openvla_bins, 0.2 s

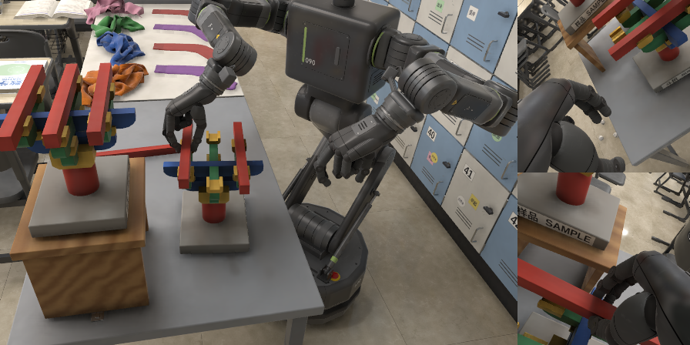R -160 -58 962, -4 92 38, -99 0 -12, 15, tips 15 30 124, 23 61 125, 6 61 126, -10 42 56, -22 42 51. L 160 8 839, -5 80 60, 99 -3 13, 50, tips 15 -14 125, 24 -79 125, 7 -79 125, -10 -40 66, -21 -39 59. Base. Camera 1571, 5 -80 -60

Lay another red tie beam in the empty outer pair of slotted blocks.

128 131 129 130 127 129 1 128 128 128 128 128 128 128 128 128 128 128 128 128 128 128 128 128 128 128 128 128 133 128 128 128 128 128 128 128 128 128 128 128 128 128 128 128 128 128 128
